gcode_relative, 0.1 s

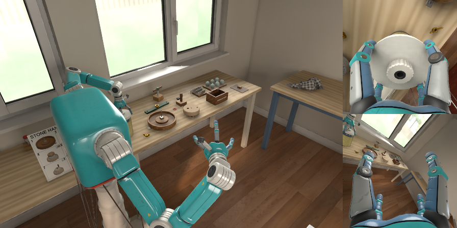R 369 -429 502, 59 80 -11, 80 -60 -7, 126, tips 0 -73 123, 72 0 123, 0 72 123, -72 0 123. L 302 432 187, 0 0 -100, 94 -33 0, 123, tips 0 69 124, 67 0 123, 0 -67 124, -68 0 124. Base. Camera -152 -952 1103, 45 71 -55, 83 -55 -4

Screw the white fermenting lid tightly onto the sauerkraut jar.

T2 G91 G1 X0.1 Y0.0 Z0.5 A0.1 B-0.1 C0.2 S123.3
T2 M100 (thumb) 0.0 3.8 -1.0
T2 M100 (index) 6.8 0.0 -1.5
T2 M100 (middle) 0.0 -6.7 -1.5
T2 M100 (ring) -6.7 0.0 -1.5
